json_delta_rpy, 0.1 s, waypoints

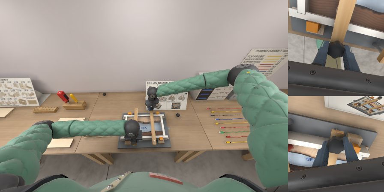R 671 -68 112, 0 0 -100, 45 -89 0, 32. L 390 66 113, 0 0 -100, 4 -100 0, 32. Base. Head 0 46. Camera 146 0 831, 69 0 -72, 0 -100 0

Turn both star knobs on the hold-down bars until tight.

{"right": {"position": {"x": 0.1, "y": 0.1, "z": 0.0}, "rotation": {"roll": 0.0, "pitch": 0.0, "yaw": -25.2}, "grip": 0.00}, "left": {"position": {"x": -0.6, "y": 0.3, "z": -0.1}, "rotation": {"roll": -0.1, "pitch": 0.0, "yaw": -25.2}, "grip": 0.00}, "head": {"pan": 0.1, "tilt": -0.1}}
